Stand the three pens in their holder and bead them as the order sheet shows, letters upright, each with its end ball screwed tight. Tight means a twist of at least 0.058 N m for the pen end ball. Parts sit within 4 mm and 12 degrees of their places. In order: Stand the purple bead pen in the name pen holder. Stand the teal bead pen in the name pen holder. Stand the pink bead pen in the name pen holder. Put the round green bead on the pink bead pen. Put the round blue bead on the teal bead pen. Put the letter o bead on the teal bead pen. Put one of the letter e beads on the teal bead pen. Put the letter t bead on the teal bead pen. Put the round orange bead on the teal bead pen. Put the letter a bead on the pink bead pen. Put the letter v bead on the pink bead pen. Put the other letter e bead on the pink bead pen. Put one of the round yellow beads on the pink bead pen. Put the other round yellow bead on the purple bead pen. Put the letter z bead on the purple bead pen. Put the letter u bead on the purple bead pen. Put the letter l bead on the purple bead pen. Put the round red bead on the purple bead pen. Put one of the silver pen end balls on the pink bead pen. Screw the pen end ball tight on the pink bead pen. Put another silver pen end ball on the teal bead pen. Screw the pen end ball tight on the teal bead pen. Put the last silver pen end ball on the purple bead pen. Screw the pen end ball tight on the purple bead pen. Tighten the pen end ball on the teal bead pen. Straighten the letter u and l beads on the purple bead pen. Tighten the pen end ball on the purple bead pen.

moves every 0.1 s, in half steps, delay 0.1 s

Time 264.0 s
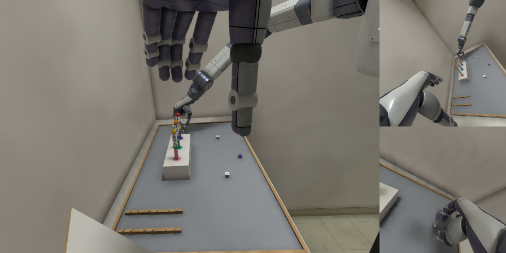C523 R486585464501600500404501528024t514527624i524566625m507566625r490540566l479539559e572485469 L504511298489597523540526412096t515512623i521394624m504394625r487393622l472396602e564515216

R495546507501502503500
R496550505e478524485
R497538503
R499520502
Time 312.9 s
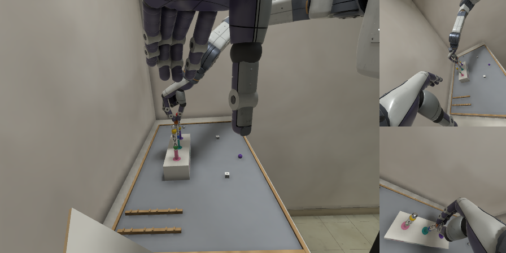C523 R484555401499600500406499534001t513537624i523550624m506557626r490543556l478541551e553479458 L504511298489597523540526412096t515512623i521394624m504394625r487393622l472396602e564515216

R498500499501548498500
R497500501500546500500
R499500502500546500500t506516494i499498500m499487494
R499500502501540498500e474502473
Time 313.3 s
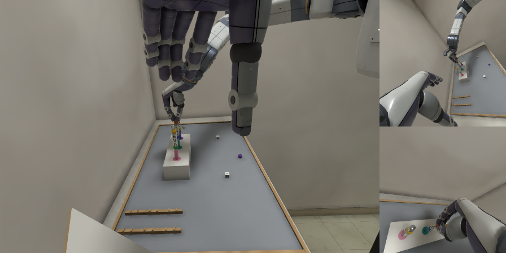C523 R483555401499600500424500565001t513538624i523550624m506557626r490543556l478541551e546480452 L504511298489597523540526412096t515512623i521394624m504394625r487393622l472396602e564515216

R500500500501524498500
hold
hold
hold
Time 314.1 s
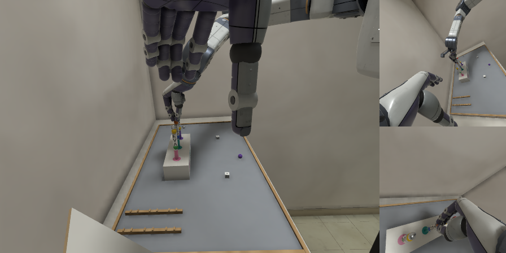C523 R483555401500600500428500569002t514537624i523550625m506558626r490543556l478541551e545480450 L504511298489597523540526412096t515512623i521394624m504394625r487393622l472396602e564515216

R502502501498418499500t500497500i500504500m500504500e553488552
R504500501499400502500t500494500i500508500m500506500r500499501l500500501
R504500501499398502500t501492500i502516501m500508500r500498504l500499503e560484550
R502500501499406502500t501495500i500512500m500504499r500499503l501497504
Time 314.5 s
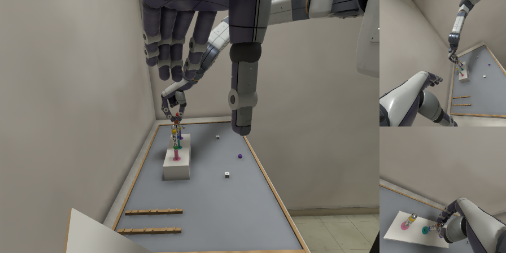C523 R484555401500600500400500509015t514531624i524559625m506564626r490542557l478541552e556477461 L504511298489597523540526412096t515512623i521394624m504394625r487393622l472396602e564515216

R500498500498416499500t501498500i500506500m500500499r500498506l501498505e531472520 Le500502500
R500498500498426499500t500507500i500495500m500494500r500498508l501499506e512460507
R498498499497438501500t500506500i500496500m500495500
R500500500497448501500t500506500i500495500m500495500
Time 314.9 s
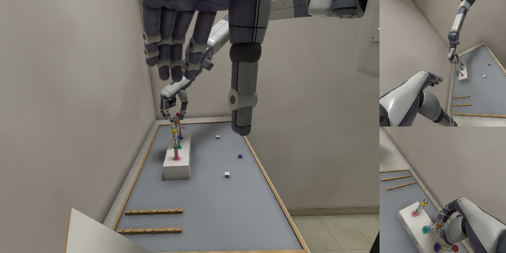C523 R484555401501600500410501455013t515533624i524561626m506562625r490540565l479539559e560471463 L504511298489597523540526412096t515512623i521394624m504394625r487393622l472396602e564515216

R499500502499452502500t500505500i500494500m500495500
R497498501499456502500t500504500i500495500m500495500e503518503
R497500501500472500500t500499500i500494500m500499500
Ri500494500
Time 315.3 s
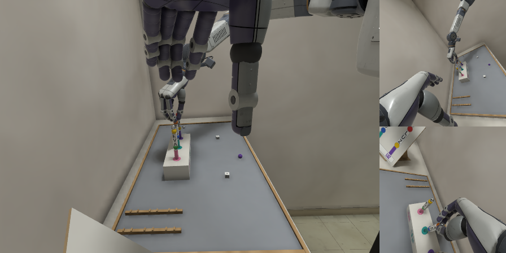C523 R484555402500600500427500431006t516536625i524555626m506558626r490540566l479539559e560472463 L504511298489597523540526412096t515512623i521394624m504394625r487393622l472396602e564515216

Rt500505499i499499500m500497499
Rt500512497i499497498m500494498r500501498l500500499
Rt501517494i498496497m500491496r500500497l501500497
R500500500500504500500t500512496i499497498m500493497
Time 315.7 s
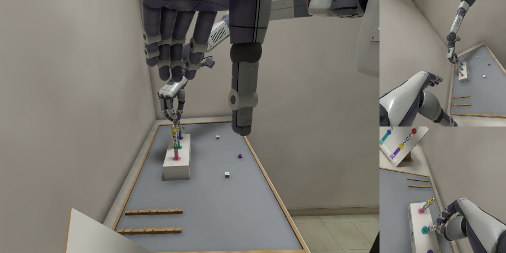C523 R484555402500600500428500431002t516538624i523552625m506558626r490540565l479539558e560472463 L504511298489597523540526412096t515512623i521394624m504394625r487393622l472396602e564515216

R500500500500520500500m499491496r500500497l501501497e502496501
R501500498500538500500i500497499m499491496r500500497l501500497e507504505
R501500498500546500500r500500497l500500498
R500500500500546500500r500500497l500500498
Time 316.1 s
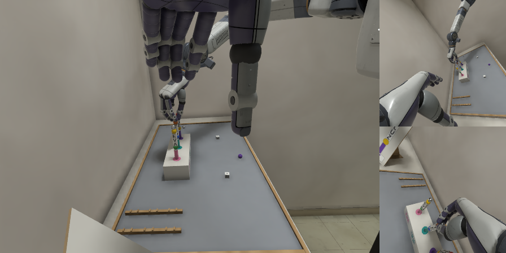C523 R484555401500600500414500449002t516538624i523551624m506558626r491540561l479539555e561473464 L504511298489597523540526412096t515512623i521394624m504394625r487393622l472396602e564515216

R500500500500548500500
R500500500500548500500i499499500r500501497l500501498
R498498499500546500500
R498498499500546500500
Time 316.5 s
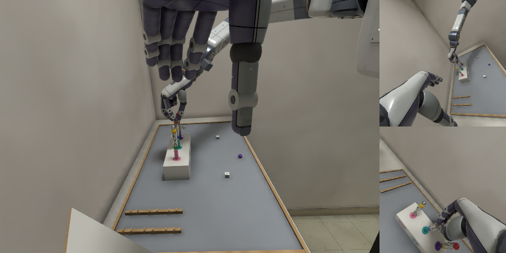C523 R484555401500600500402500482002t514538624i523551624m506559626r491541558l479540552e560476463 L504511298489597523540526412096t515512623i521394624m504394625r487393622l472396602e564515216

R498500499500548500500t502512496m500490495r499501498l500501499
R498500499500548500500
R498500499500548500500t503513496m500489495r499501499l500501499
R498500499500546500500t504513496r500502499
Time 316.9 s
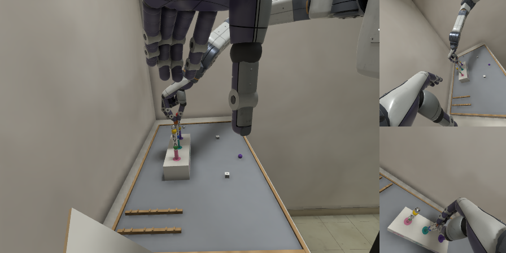C523 R484555401500600499401500517002t513538624i523550624m507559626r490541556l478541551e556479460 L504511298489597523540526412096t515512623i521394624m504394625r487393622l472396602e564515216

R498500499500546500500m499488495e472502479
R500500500500546500500t505514495i500501500
R499500502501548498500t502511496i501502500
R499500502501546498500
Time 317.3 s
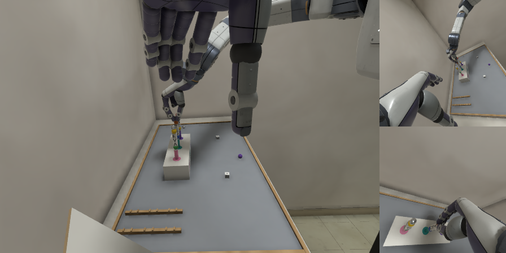C523 R483555401500600499413500550001t516539624i523550624m507559626r490543556l478541551e550480455 L504511298489597523540526412096t515512623i521394624m504394625r487393622l472396602e564515216

R500500500501546498500
R500500500500542500500e471500470
R500500500500524500500
hold
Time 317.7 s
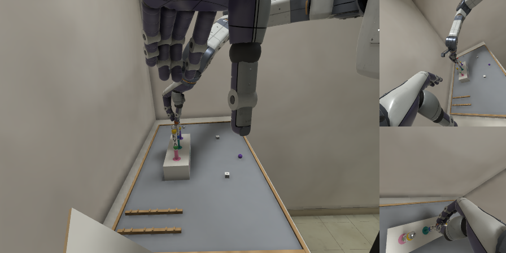C523 R483555401499600499430500572002t516538624i523551624m507559626r490543556l478541551e544480450 L504511298489597523540526412096t515512623i521394624m504394625r487393622l472396602e564515216

Rt502514495i500499500m499488494
Rt502516495i499499500m498487494
Rt502517494i499498500m498487493
hold
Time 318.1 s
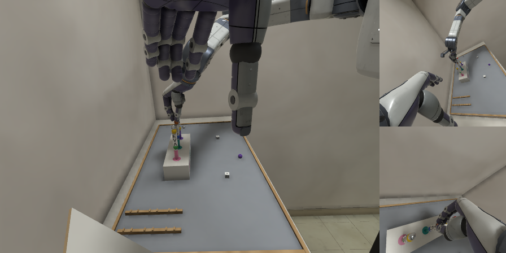C523 R483555401500600499430500572001t516539624i523551624m506558626r490543556l478541551e544481450 L504511298489597523540526412096t515512623i521394624m504394625r487393622l472396602e564515216

Rt502515494
Rt501507498i500500499m500494498
R499500502500496500500t500499500i500501500m500501500
R501500503500468500500t500498500i500503500m500503500
